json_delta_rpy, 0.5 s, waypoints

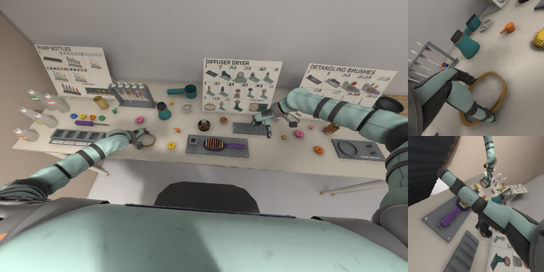R 458 -221 142, 0 0 -100, 3 100 0, 0, tips 104 16 35, 16 28 63, 4 29 62. L 421 368 12, 1 0 -100, -100 8 -1, 74, tips 13 3 105, 18 -83 105, 3 -83 105. Base. Camera 75 5 694, 50 3 -87, 7 -100 0

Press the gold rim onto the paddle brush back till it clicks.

{"right": {"position": {"x": -0.6, "y": -12.3, "z": -0.4}, "grip": 0.01, "thumb": {"thumb_x": 0.3, "thumb_y": -0.1, "thumb_z": 0.1}, "index": {"index_x": 0.0, "index_y": 0.0, "index_z": -0.1}, "middle": {"middle_x": 0.0, "middle_y": -0.1, "middle_z": 0.0}}, "left": {"position": {"x": 0.0, "y": 0.2, "z": 10.1}, "grip": 0.73, "thumb": {"thumb_x": 2.0, "thumb_y": -43.8, "thumb_z": -4.7}, "index": {"index_x": -1.0, "index_y": 30.0, "index_z": 0.0}, "middle": {"middle_x": 0.1, "middle_y": 15.8, "middle_z": -0.9}}, "base": {"forward": 0.1, "left": -0.1, "turn_left": 0.0}}
